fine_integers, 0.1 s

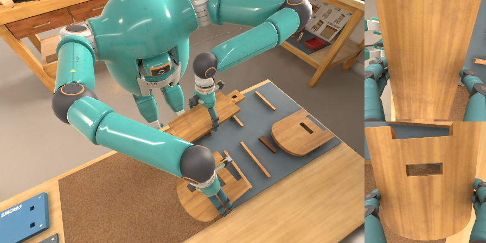R 624 -33 866, -3 17 -99, 98 17 0, 126, tips 0 -81 141, 12 82 141, -12 82 141. L 388 79 871, 1 0 -100, 99 17 1, 114, tips 0 65 147, 12 -66 147, -12 -65 147. Base. Camera 761 -133 1445, -55 18 -81, 41 91 -8
62416,-3317,86561,-19319,-23003,-1604,12610,0,-8105,14133,1151,8174,14119,-1151,8233,14081,38841,7877,87054,20197,24015,79,11372,0,6537,14654,1152,-6554,14736,-1151,-6535,14746,0,0,0

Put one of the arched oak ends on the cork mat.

62370,-3321,86670,-19321,-23006,-1610,12610,0,-4927,15032,1151,5670,14903,-1152,5389,14963,38813,7885,87190,20197,24014,82,9913,0,2994,14798,1152,-3842,15059,-1151,-3820,15066,465,-2818,155
